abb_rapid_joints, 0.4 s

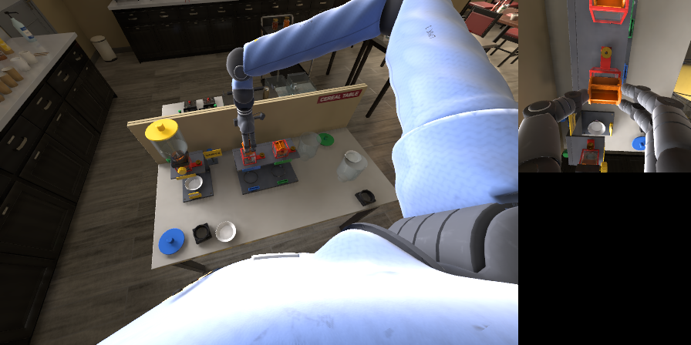R joints 102 31 -114 110 -70 3 -12, 707 -119 307, 0 0 -100, -100 0 0, 50, tips 0 -36 176, 15 36 178, -15 36 178. Torso joints 864. Base. Head -15 56. Camera 127 -24 928, 54 -14 -83, -26 -97 0
MoveAbsJ [101.6,30.8,-114.3,109.7,-69.7,3.0,-12.5], vmax, fine, tool0;
g_MoveTo 50.0;
Set_thumb [0.0,-36.4,176.0];
Set_index [15.2,36.1,177.7];
Set_middle [-15.2,36.0,177.8];
Set_torso [864.4];
Set_base [0.0,0.0,0.0];
Set_head [-14.9,56.0];

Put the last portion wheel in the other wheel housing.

MoveAbsJ [100.3,30.4,-114.5,108.8,-69.0,2.5,-13.5], vmax, fine, tool0;
g_MoveTo 35.5;
Set_thumb [0.0,-14.7,170.1];
Set_index [15.2,19.2,173.8];
Set_middle [-15.2,18.1,173.8];
